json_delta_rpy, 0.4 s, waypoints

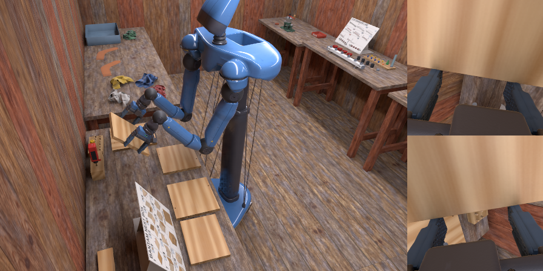R 520 -228 277, 68 -16 -71, 70 -15 70, 80. L 577 38 278, 69 -12 -71, -69 15 -70, 80. Base. Camera 887 1315 1300, -41 -69 -60, -87 50 2

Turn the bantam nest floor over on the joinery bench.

{"right": {"position": {"x": 0.5, "y": 6.8, "z": -19.1}, "rotation": {"roll": 0.8, "pitch": -0.4, "yaw": 1.0}}, "left": {"position": {"x": -2.3, "y": -6.4, "z": -18.9}, "rotation": {"roll": -1.0, "pitch": 0.0, "yaw": -0.9}}, "base": {"forward": 0.0, "left": -0.1, "turn_left": 0.0}}
